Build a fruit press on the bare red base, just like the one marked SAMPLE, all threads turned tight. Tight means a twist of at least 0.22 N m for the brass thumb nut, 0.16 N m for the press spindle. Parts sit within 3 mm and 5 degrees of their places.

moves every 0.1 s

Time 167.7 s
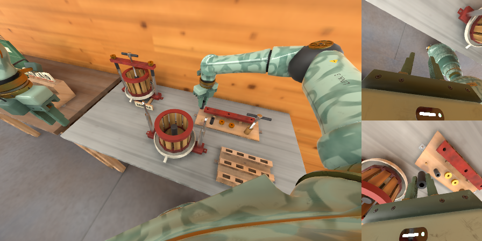C551 R529611368500600501585500553021e584536326 L405578308500600500600500491036e376524242

R488444495
R487445495
R486445495
R484446494e489469497 Le500500500
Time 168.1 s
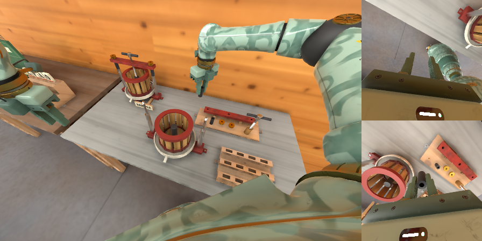C551 R524588366500600501585499553021e583525325 L405578308500600500600500491036e376524242

R477451492
R469457489
R459469486
R452481483
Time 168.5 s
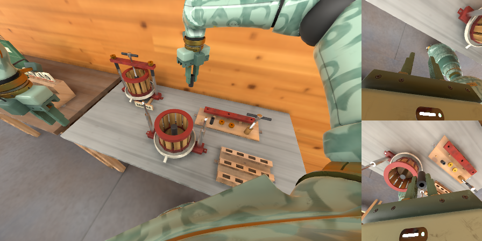C551 R509572361501600500585499553021e574514324 L405578308500600500600500491036e376523242

R449491482
R447496482
R447499482
R447500481
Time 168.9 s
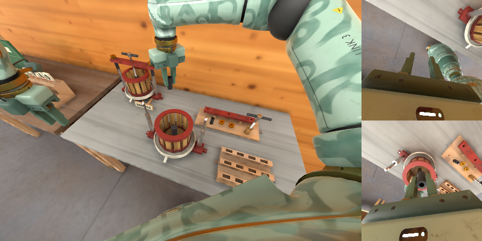C551 R487571353502600500585499552021e556511325 L405578308500600500600500491036e376523242

R447500481
R448500482
R452501483
R460503486e461503489
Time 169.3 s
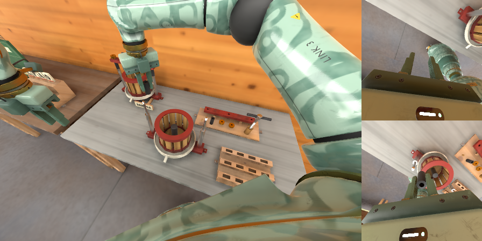C551 R467571345502600500585498552021e537513321 L405578308500600500600500491036e376523242

R475508491
R488513496
R498510499
R500504500
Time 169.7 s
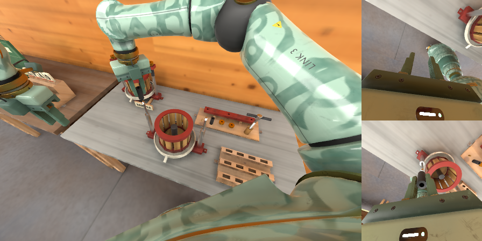C551 R462576343501600500585499552021e529515319 L405578308500600500600500491036e376524242

hold
hold
R501499500
hold
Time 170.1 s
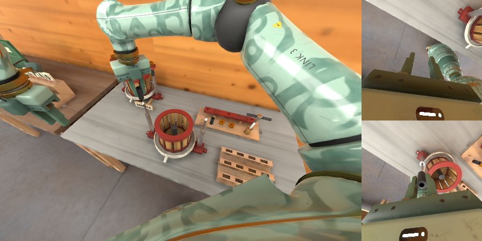C551 R462576343501600501585499552021e530515320 L405578308500600500600500491036e376524242

R502499500
R502499500
hold
hold
hold
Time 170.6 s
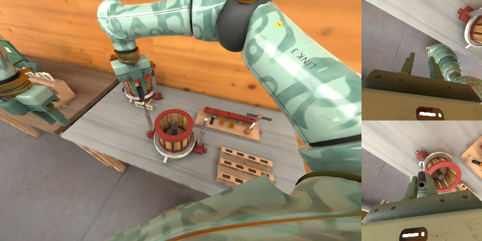C551 R462576344501600501585499552021e530515320 L405578308500600500600500491036e376524242

R500503499
R500507499
R501509499
R501509499
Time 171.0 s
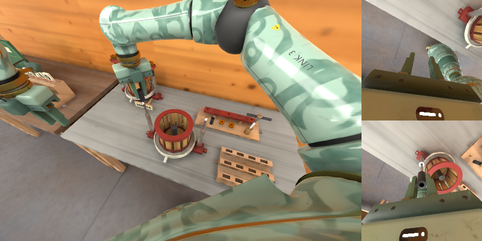C551 R462579343501600501585499553021e530516320 L405578308500600500600500491036e376524242

R500507500
R500506500
R500505500
R500506499
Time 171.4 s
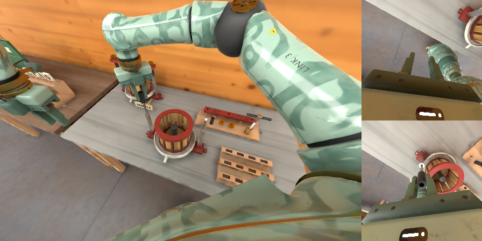C551 R462581344501600500585499552021e530518321 L405578308500600500600500491036e376524242

R500506499
R500506499
R501505500
R501505500
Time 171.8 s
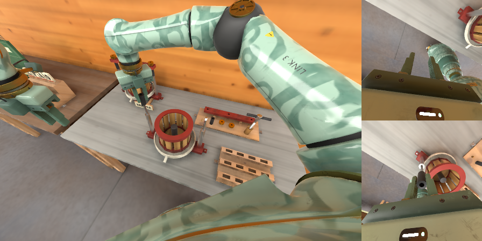C551 R462584344501600500585499552021e530519321 L405578308500600500600500491036e376524242

hold
hold
hold
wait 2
R500500499
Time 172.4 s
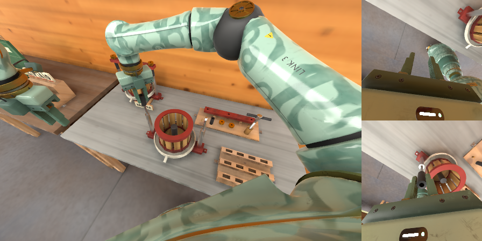C551 R462585344501600501585499552021e530520321 L405578308500600500600500491036e376524242

R500500498
R499500498
hold
R500500498500500500500
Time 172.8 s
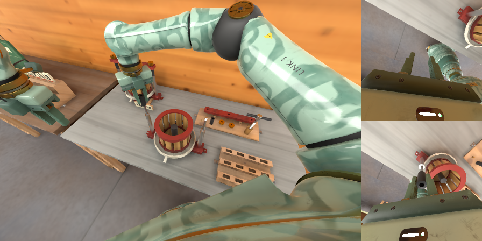C551 R462585343501600501585499552021e530520321 L405578308500600500600500491036e376524242

hold
hold
R500508498
R500517498
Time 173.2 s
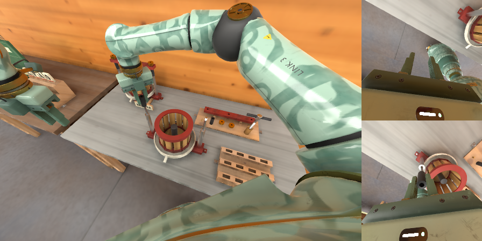C551 R462587344501600502585498552021e530520321 L405578308500600500600500491036e376524242

R500525498
R500527498
R500524498
R500519498
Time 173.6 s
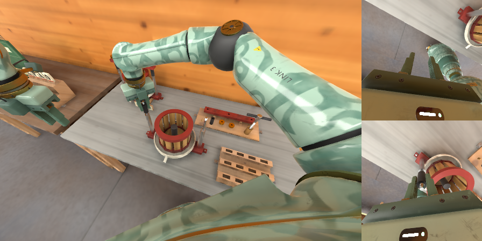C551 R461597344501600501585499552021e529526322 L405578308500600500600500491036e376524242

R500514498
R500510498
hold
hold
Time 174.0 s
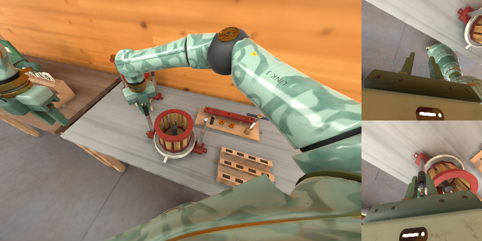C551 R461601344501600501585499552021e529529322 L405578308500600500600500491036e376524242

hold
R500500498500500500515
hold
hold
hold
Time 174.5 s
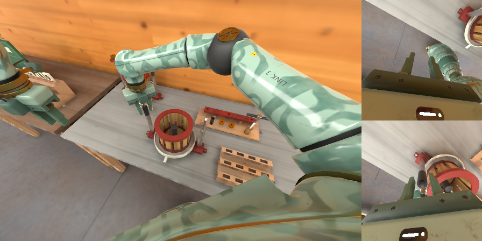C551 R461601343501600501585499552036e529529322 L405578308500600500600500491036e376524242

R500497500
R500489500
R501479500
R501467499
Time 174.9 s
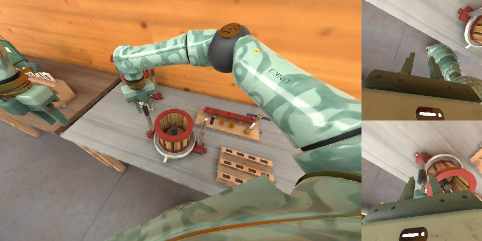C551 R461596343501600501585499552036e529527322 L405578308500600500600500491036e376524242

R505460500500500500506e505475498
R520468504e520475502
R537482508
R548496511
